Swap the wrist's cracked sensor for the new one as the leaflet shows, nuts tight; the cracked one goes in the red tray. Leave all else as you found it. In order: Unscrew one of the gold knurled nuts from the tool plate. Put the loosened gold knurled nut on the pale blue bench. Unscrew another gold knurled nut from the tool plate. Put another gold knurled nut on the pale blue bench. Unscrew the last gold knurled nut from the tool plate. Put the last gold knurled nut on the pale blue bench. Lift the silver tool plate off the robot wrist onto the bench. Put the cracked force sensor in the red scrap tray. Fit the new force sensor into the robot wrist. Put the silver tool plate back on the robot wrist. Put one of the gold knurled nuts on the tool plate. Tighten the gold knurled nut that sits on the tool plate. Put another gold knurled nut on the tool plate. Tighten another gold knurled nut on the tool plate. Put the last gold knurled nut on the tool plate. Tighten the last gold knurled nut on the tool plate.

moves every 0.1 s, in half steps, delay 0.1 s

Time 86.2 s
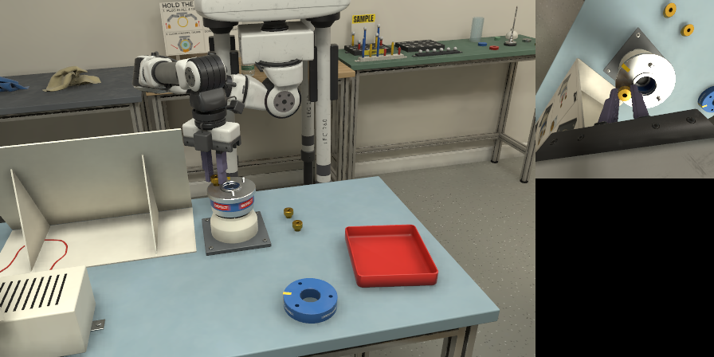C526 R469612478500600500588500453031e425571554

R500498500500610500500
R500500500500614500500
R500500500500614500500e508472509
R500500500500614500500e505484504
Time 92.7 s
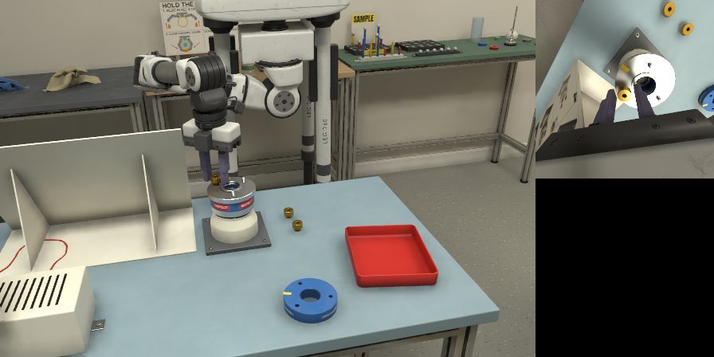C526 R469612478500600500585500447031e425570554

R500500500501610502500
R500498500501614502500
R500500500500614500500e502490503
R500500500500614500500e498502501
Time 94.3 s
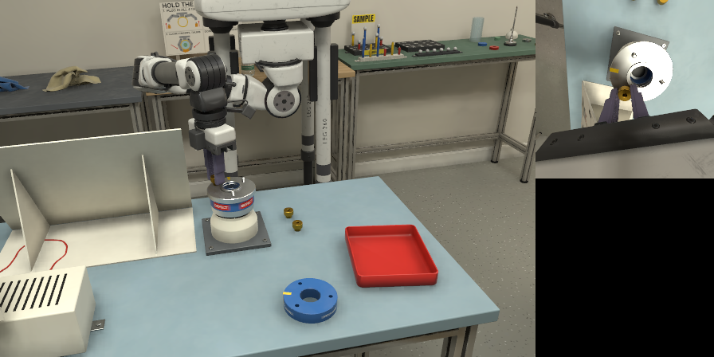C526 R469611478500600500574500433020e425572553

R500502500502432499500
R502502499500484500500
R502500499500542500500
R500498500500588500500e509462513
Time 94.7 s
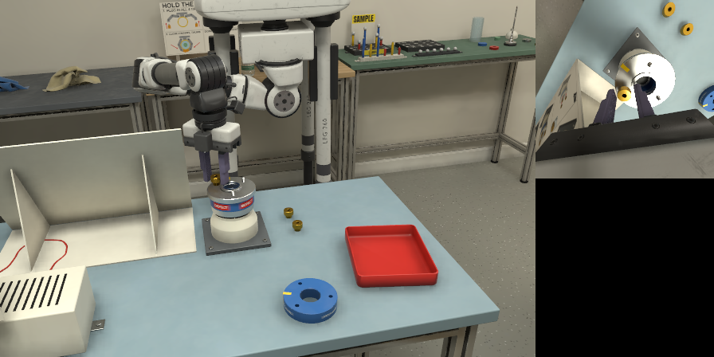C526 R469612477500600500585500447031e425571553

R498500501500610500500
R498500501500614500500
R500500500500614500500e507478507
R500500500500614500500e504490502
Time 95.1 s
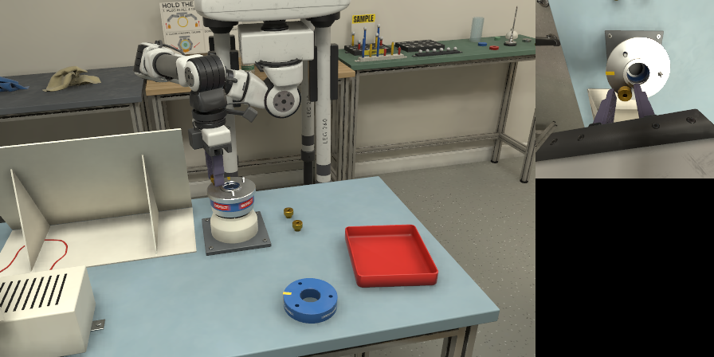C526 R469612478500600500509500400031e427563556

R500500500500614500500e500500500
R500500500501606502500e499502498
R500500500501568502500
R500500500500526500500
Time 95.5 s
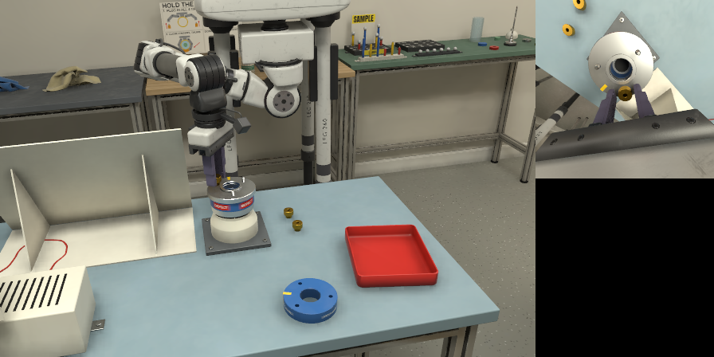C526 R469612478500600501452500412031e427563556

hold
hold
R500500500500498500478
R500500500500492500500
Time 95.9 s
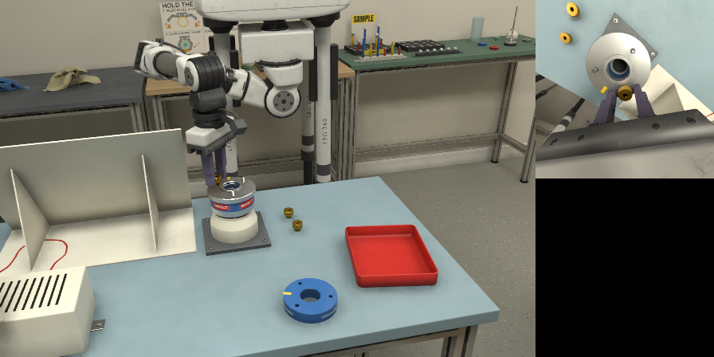C526 R469612478500600500450500413031e427563556

R500500500500454500500
R500500500500412500500
R503500501500390500500
R503500501500386500500
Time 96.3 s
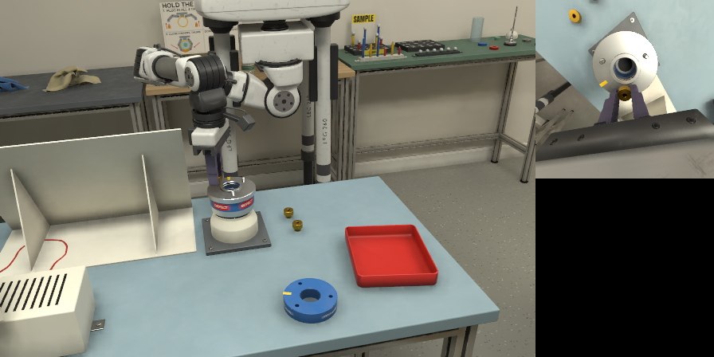C526 R469612477500600500500500400021e426569554

R503500501499384498500e496520493
R501500502501384497500e499506498
R501500502501386497500e499506498
R501500502501394497510e501496502
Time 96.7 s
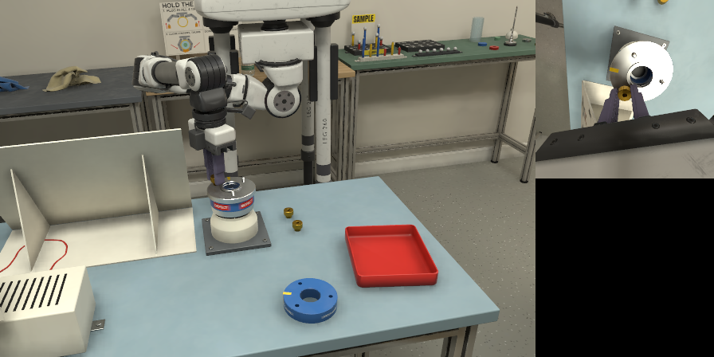C526 R469612477500600500580500441021e425572553

R503500501502432499500
R503500501500482500500
R500500500500542500500
R498500501500588500500
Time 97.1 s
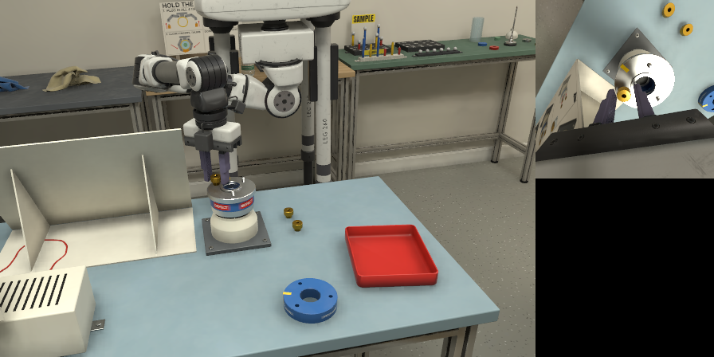C526 R469612477500600500580500439031e426570554

R498500501500610500500e511456517
R500500500500614500500
R500500500500614500500e506482506
R500498500500614500500e502494503
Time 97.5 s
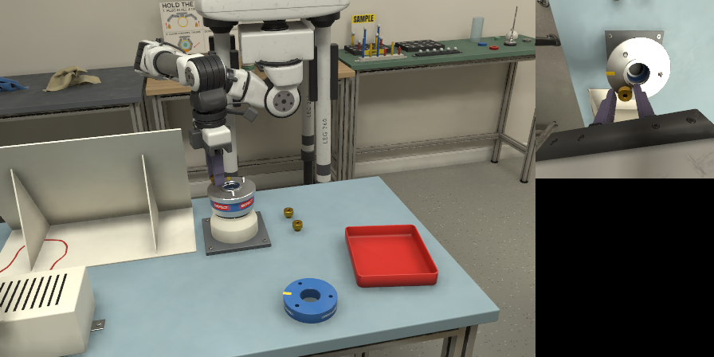C526 R469612478500600500519500402031e428563556

R500500500500614500500e497506499
R500500500501606502478
R500500500500568500500e503494501
R500500500498518501500
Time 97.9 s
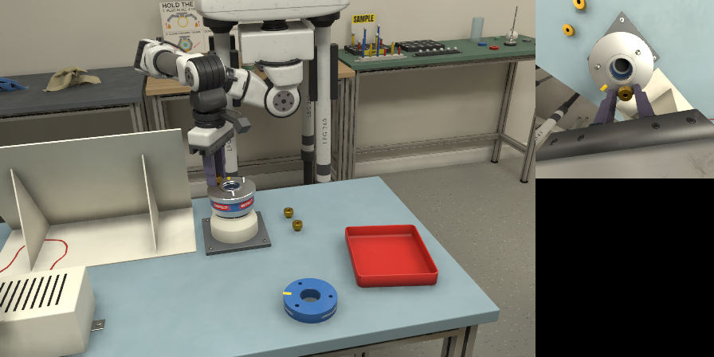C526 R469611478500600500452500412031e428562557

R500500500500458500500
R500500500500412500500
R501500502500390500500
R501500502499384498500
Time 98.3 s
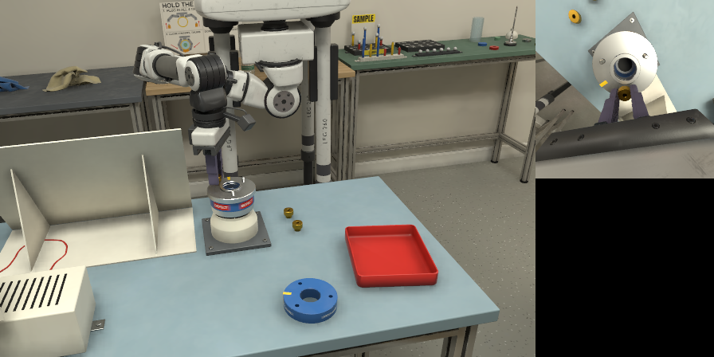C526 R469611477499600500510500401020e426568555

R501500502501384497500
R501500502502384499500e500506496
R501500502502386499500
R501500502502394499511e501502497
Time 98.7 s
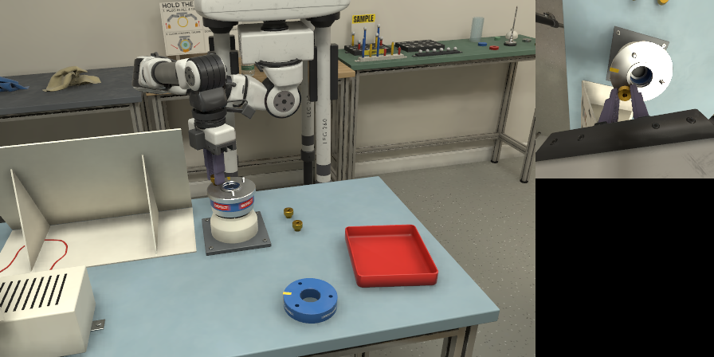C526 R469611477500600500574500433020e425572553

R501500502502432499500
R501500502500482500500
R501500502500542500500e504480507
R501500502500588500500
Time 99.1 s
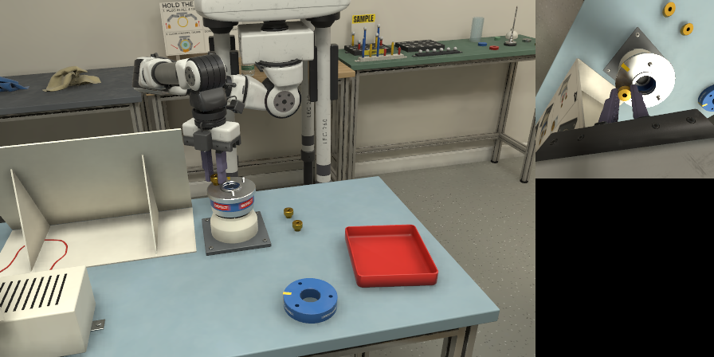C526 R469612478500600500585500447031e425571554

R500500500500610500500
R500500500500614500500
R499500498500616500500e507476507
R500500500500616500500e504488502
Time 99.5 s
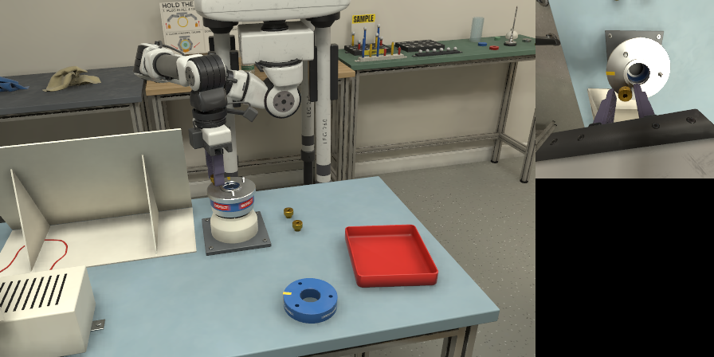C526 R469612478500600500509500400031e427564556

R500500500500614500500e500500500
R500500500500606500478e499504498
R500500500500566500500
R500500500500516500500
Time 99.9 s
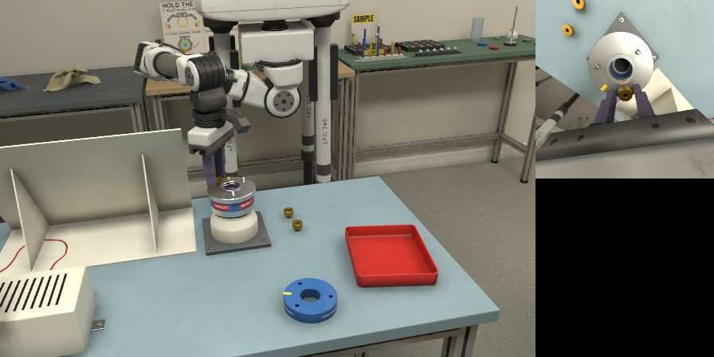C526 R469612478500600500452500412031e427564556

R500500500500458500500
R502500499500414500500
R503500501500390500500
R503500501502384499500
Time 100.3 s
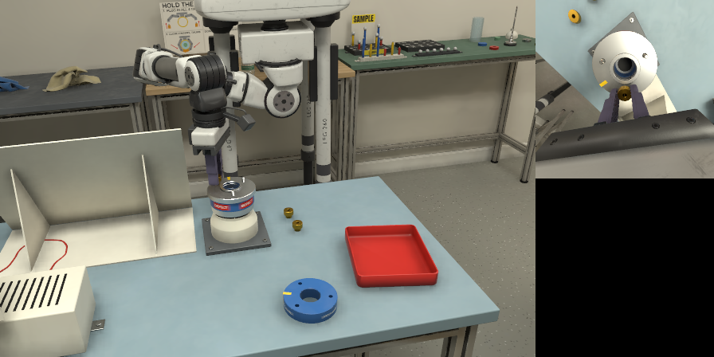C526 R469611477500600500500500400021e426569554

R503500501502384499500e496518493
R503500501501384497500e500500500
R503500501501384497500e499506498
R501500502501392497510e501498502
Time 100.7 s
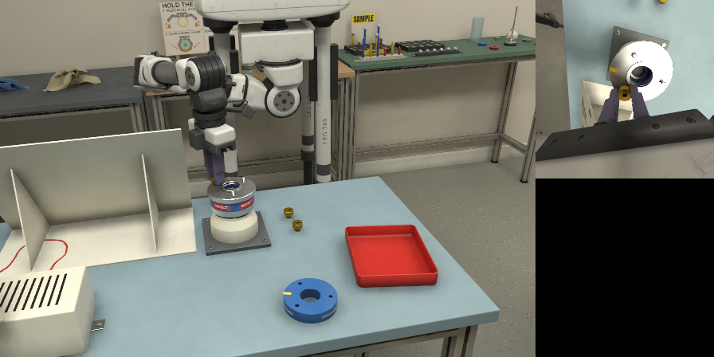C526 R469611477500600500574500433021e425572553

R501500502502432499500
R501500502500482500500
R503500501500542500500
R501500502500588500500
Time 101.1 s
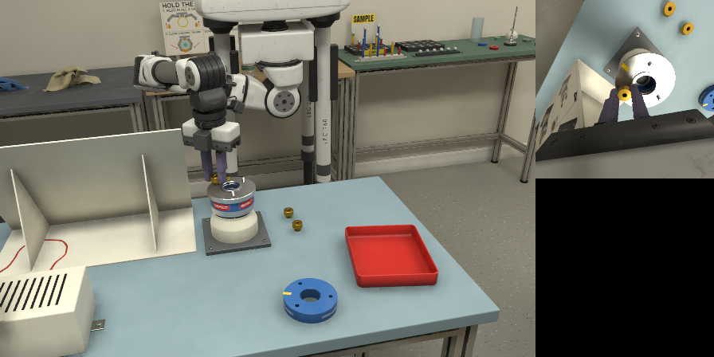C526 R469611477500600500580500439031e426570554

R500500500500610500500e510458515
R500500500500614500500
R500500500500614500500e506482506
R500498500500614500500e502492503
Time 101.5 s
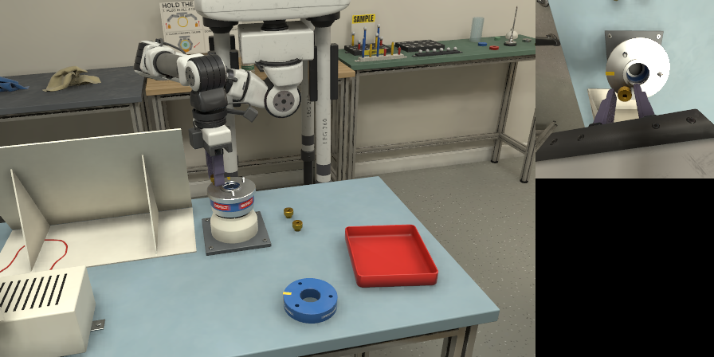C526 R469611478500600500519500402031e428563556

R500500500500614500500e499504498
R500500500500606500500e501496502
R500502500500568500500
hold
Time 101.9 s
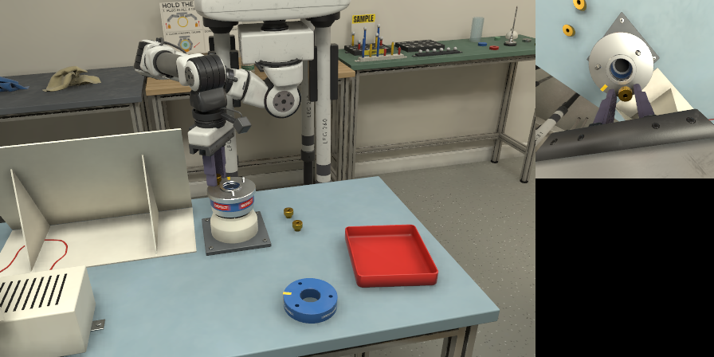C526 R469611477500600500452500412031e428562557

R500500500500504500500
hold
R500500500500500500478
hold
R500500500500490500500
R500500500500452500500
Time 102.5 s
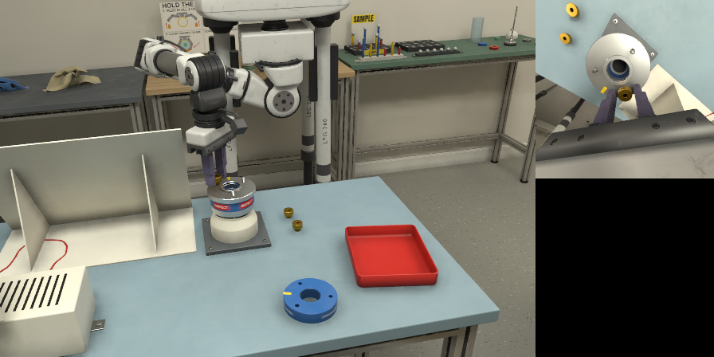C526 R469611477500600500452500412031e428562557

R500500500500412500500
R501500502500392500500
R501500502500386500500
R501500502502386499500
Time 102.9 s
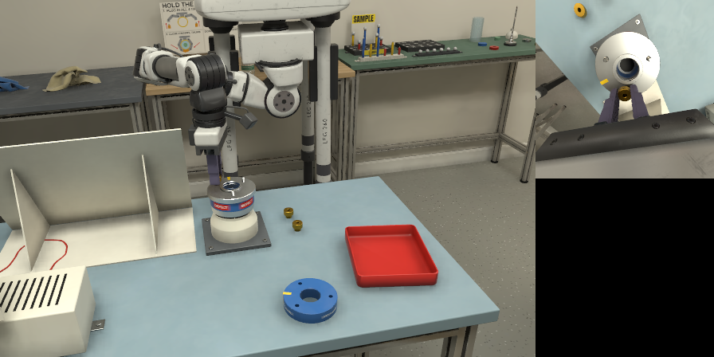C526 R469611477500600500511500401020e426570554

R500500500502386499500e497514495
R500500500501386497500e500500500
R500500500501394497511e503486505
R500500500500432500500
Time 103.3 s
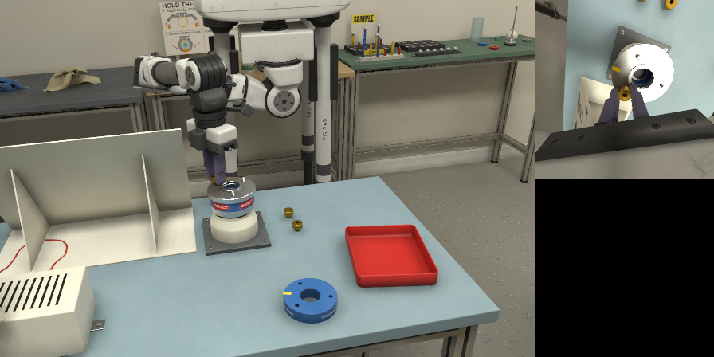C526 R469611478500600500581500441020e425571554

R500500500500482500500e503486505
R500500500500542500500
R500500500500588500500
R501500502500610500500
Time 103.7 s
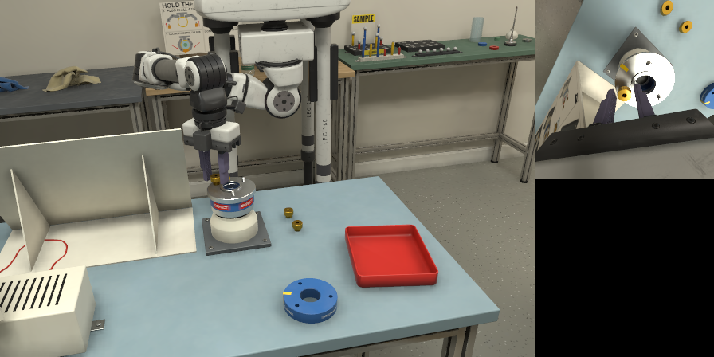C526 R469611478500600500580500439031e426566555

R500500500500614500500e507476507
R500500500500614500500e504488502
R500500500500614500500e500500500
R500500500501614502500e500498500
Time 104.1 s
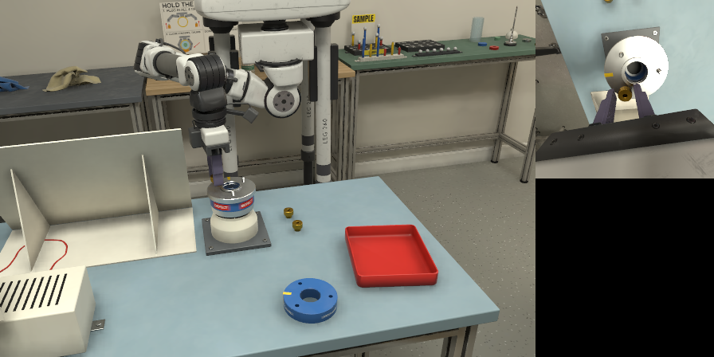C526 R469611478500600500509500400031e427563556

R500500500501606502478e502498499
R500500500500568500500
R500500500500518500500
R500498500500458500500
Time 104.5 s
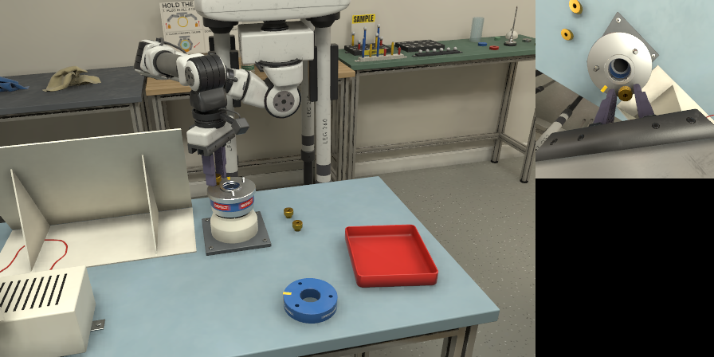C526 R469611477500600500451500413022e428563556

R501498502500412500500
R501498502500390500500
R501498502499384498500
R501498502499384498500e495524492
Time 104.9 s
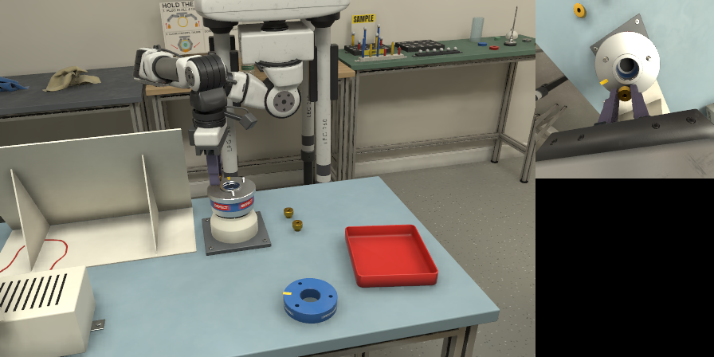C526 R469611477500600500511500401021e425570554

R501498502501386497500e500506496
R500498500502386499500e499504498
R500500500500392500510e501496502
R500500500499432498500
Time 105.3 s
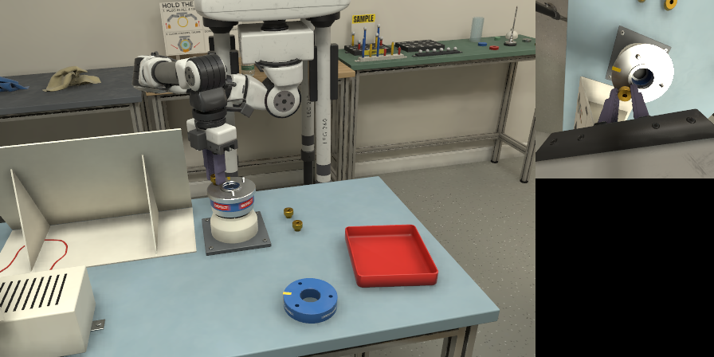C526 R469611478500600500581500441021e425571554

R500500500502484499500
R500500500500544500500
R500500500500588500500e509462513
R501498502500608500500
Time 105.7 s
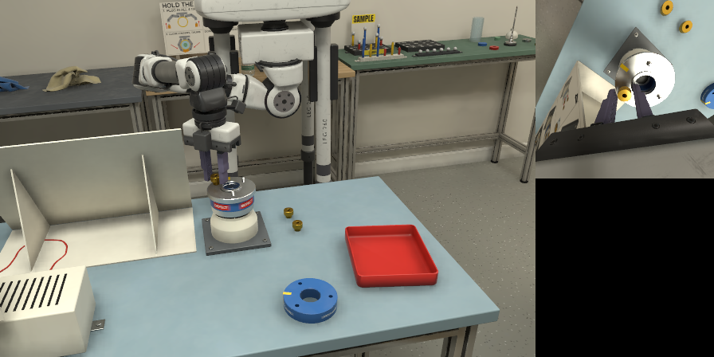C526 R469611477500600500573500432031e426568555

R500498500500614500500e510464512
R500500500500614500500e504490502
R500500500500614500500
R500500500500614500500e500500500
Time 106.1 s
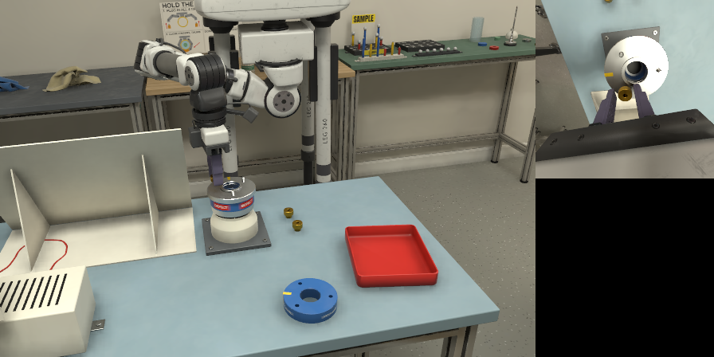C526 R469611478500600500509500400031e428562557

R500500500501606502478e500498500
R500502500500568500500
R500500500498518501500
R500500500500458500500
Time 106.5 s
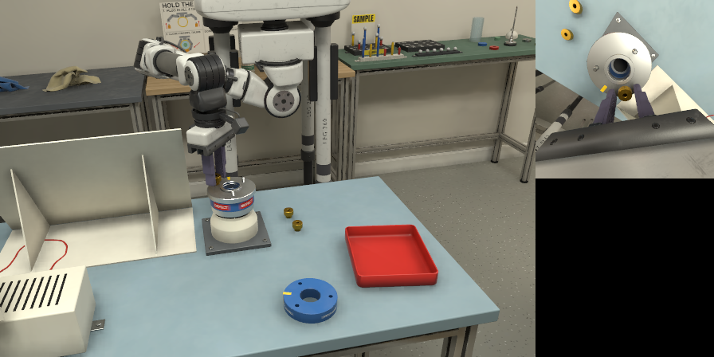C526 R469611478500600500451500413024e428562557

R501500502502412499500
R503500501500390500500
R503500501500384500500
R503500501502384499500
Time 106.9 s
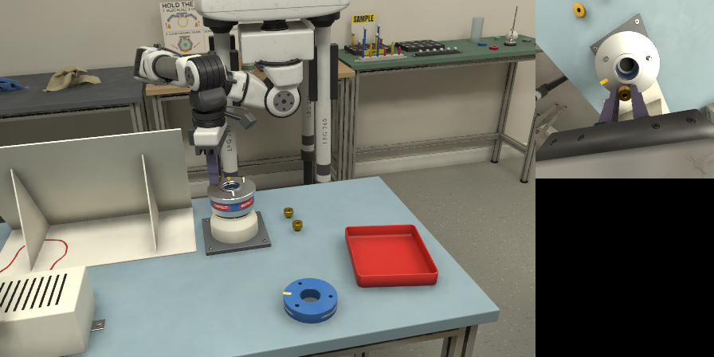C526 R469611477499600500510500401021e425570554

R501500502501384497500e498512497
R501500502501384497500e500502500
R501500502502392499511e501502497
R503500501502432499500
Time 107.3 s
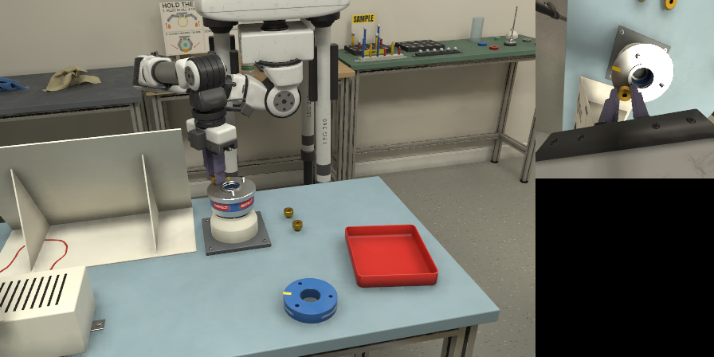C526 R469611477500600500581500441021e425572553

R503500501500484500500
R501500502500542500500
R501500502500588500500e508466512
R500498500500610500500
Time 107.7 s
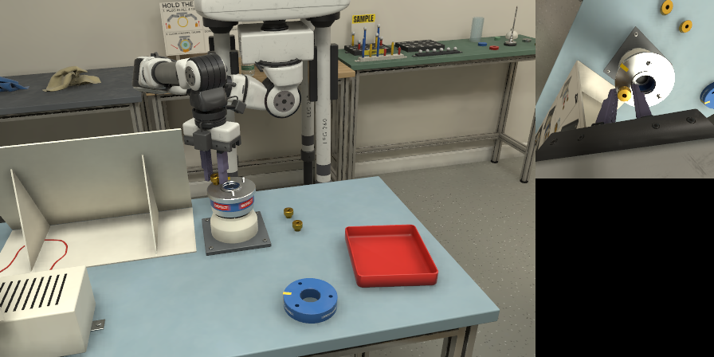C526 R469611478500600500580500440032e426569554

R500498500500614500500
R500500500500614500500e507476507
R500500500500614500500e503488505
R500500500500614500500e500500500
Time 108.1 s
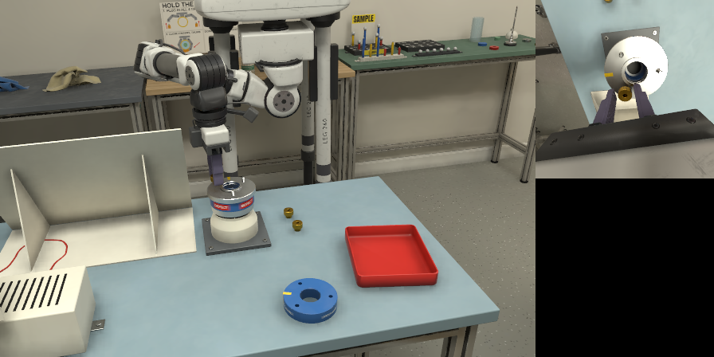C526 R469611478500600500499500400032e427563556

R500500500500608500500e500502500
R500500500500568500500
R499500498500526500500
hold
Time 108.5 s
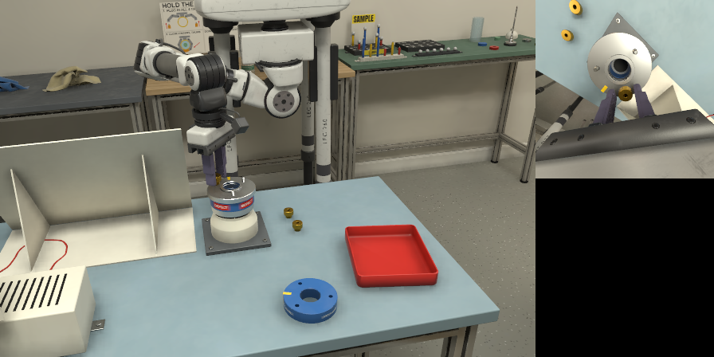C526 R469611478500600500450500413032e427563556

R500500500
R500500500500498500478
hold
R500500500500490500500
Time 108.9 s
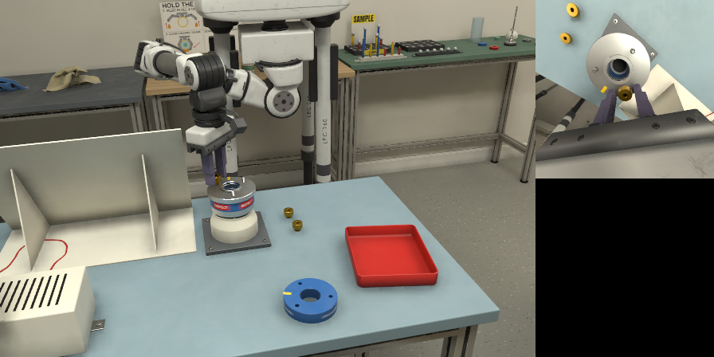C526 R469611477500600500450500413032e427563556

R500500500500454500500
R500500500500412500500
R501500502500392500500
R501500502500386500500
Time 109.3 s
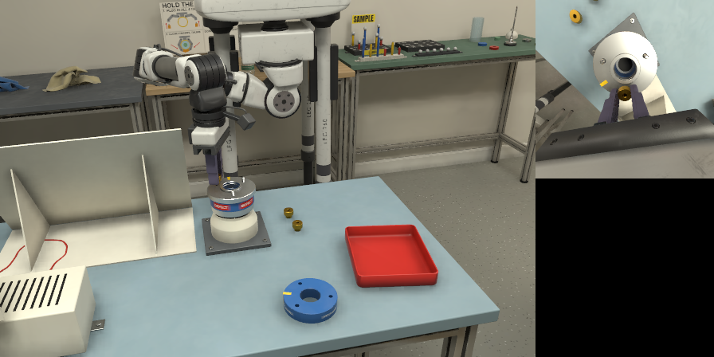C526 R469611477500600500501500400021e426569554

R501500502500386500500e496518493
R501500502501386497500e499504498
R501500502502386499500e499504498
R501500502500392500510e501496502
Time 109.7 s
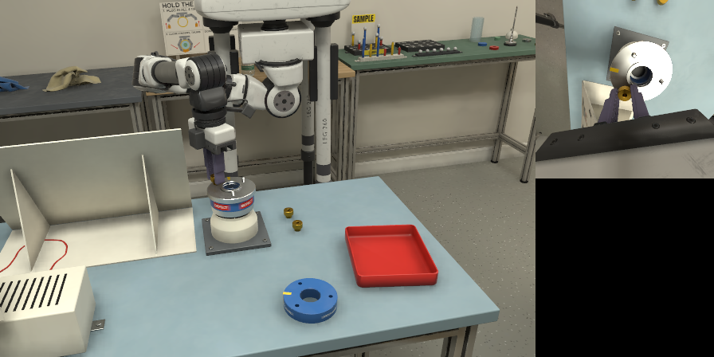C526 R469611477499600500581500441021e425572553

R501500502500432500500
R501500502502484499500
R501500502502542499500
R500500500500588500500e509464513
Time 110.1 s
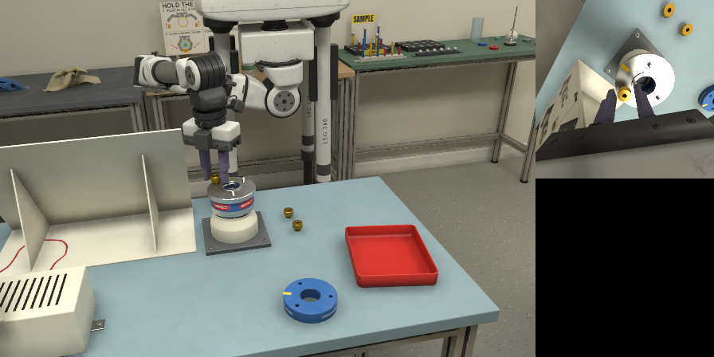C526 R469611478500600500585500447031e425570554

R499500498498610501500
R500500500500614500500
R500500500500614500500e505484504
R500500500500614500500e504490502
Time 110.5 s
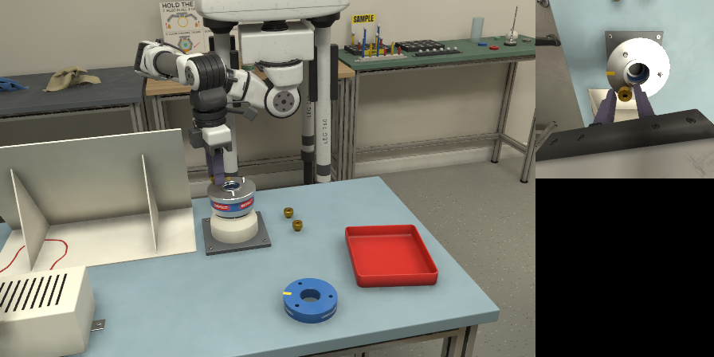C526 R469611478500600500519500402031e427563556

R500500500500614500500e499504498
R500500500501606502478
R500500500500568500500e503494501
R500500500500518500500
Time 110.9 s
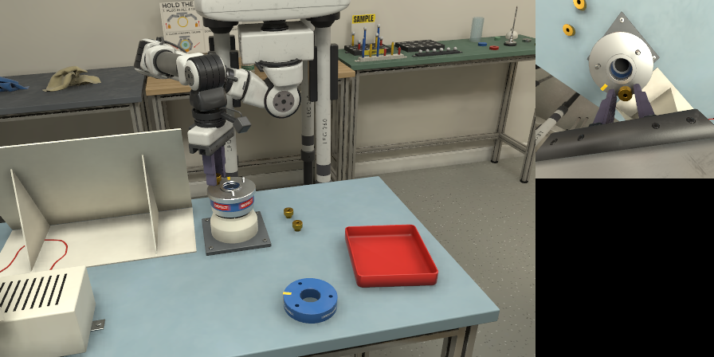C526 R469611477500600500452500412031e428562557

R500500500500458500500
R500500500500412500500
R501500502499390498500
R503500501499384498500
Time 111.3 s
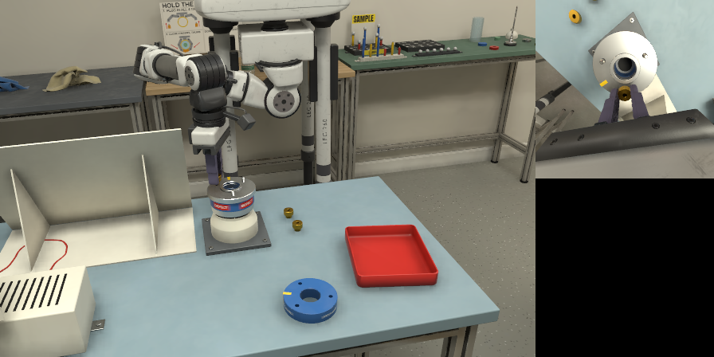C526 R469611477500600500500500400020e426568555

R503500501500384500500e494530487
R503500501502384499500e500504496
R501500502502384499500
R501500502500392500511e501494502
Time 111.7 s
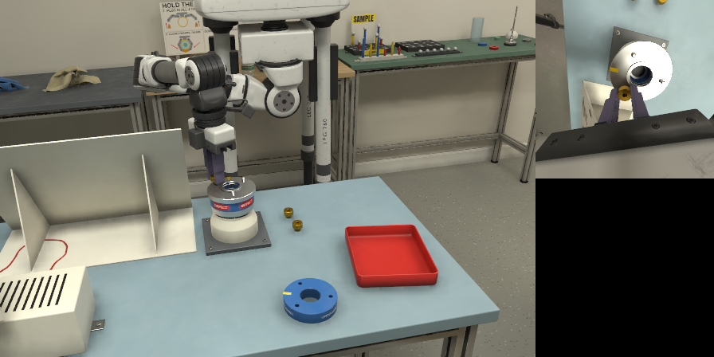C526 R469611477500600500574500433020e425572553

R501500502502432499500e503484505
R501500502502482499500
R501500502500540500500
R501500502500586500500
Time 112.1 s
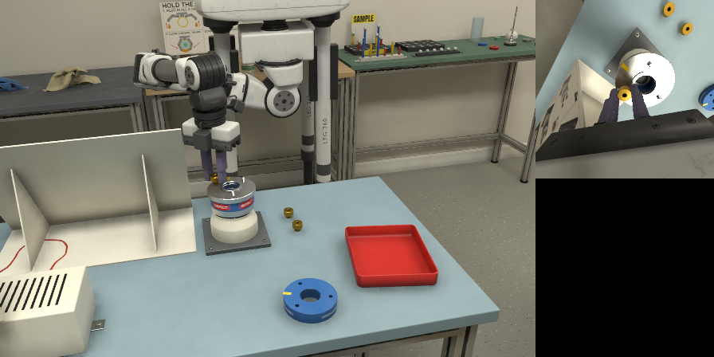C526 R469611477500600500585500447031e426569554

R500500500500610500500e513456513
R500500500500614500500e508472509
R500500500500614500500e505488504
R500500500500614500500e500502500
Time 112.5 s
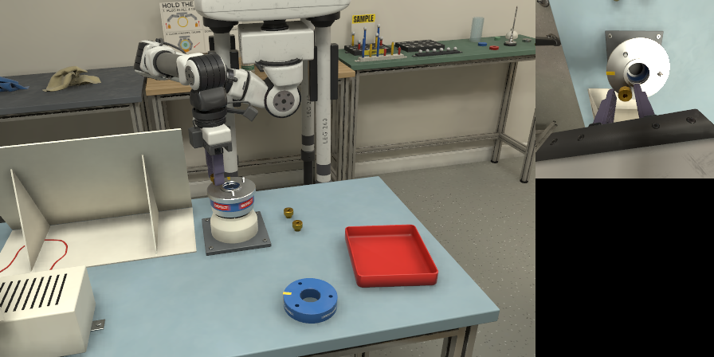C526 R469611478500600500520500402031e427563556

R500498500500614500500e500500500
R500500500500606500478e500498500
R500500500500568500500
R500500500500518500500
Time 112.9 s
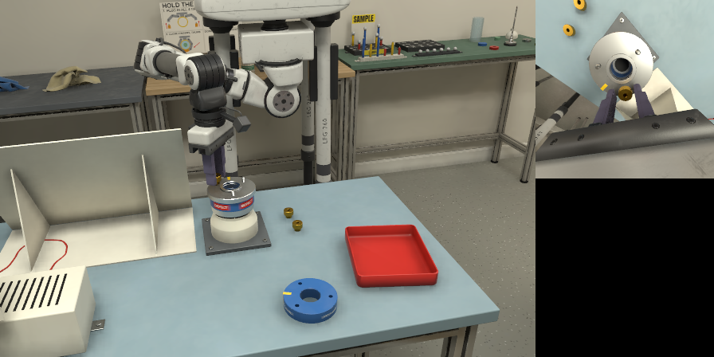C526 R469611478500600500452500412031e427562557

R500500500500458500500
R500500500500412500500
R503500501500390500500
R503500501500386500500
